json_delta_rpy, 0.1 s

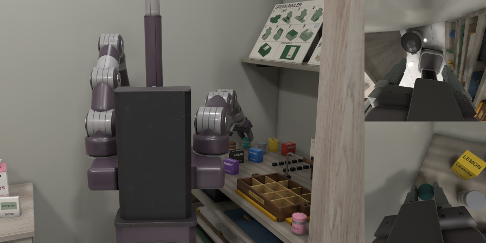R 720 -438 60, 47 -40 -79, -65 -76 1, 42. L 431 163 133, 0 0 -100, 0 -100 0, 94. Base. Camera -1270 -67 605, 97 -2 -22, -2 -100 -1

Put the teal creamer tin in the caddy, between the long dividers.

{"right": {"position": {"x": -0.2, "y": 0.3, "z": 8.9}, "grip": 0.40}}
